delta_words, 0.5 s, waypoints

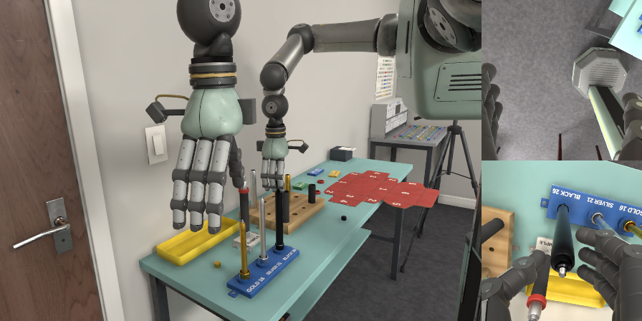R 95 317 900, 1 100 1, -36 1 -93, 34, tips 0 -26 145, 23 23 146, 0 26 147, -23 23 146. L -35 157 408, 0 100 0, 32 0 95, 126, tips 0 76 145, 23 -74 147, 0 -74 147, -23 -74 147. Base. Camera 524, -1 26 97, 100 4 0

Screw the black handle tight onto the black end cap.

R right 1 up 1 near 8 ccw 65 close 1t500499500i500501500m500499500r500501500 L right 0 B500500500
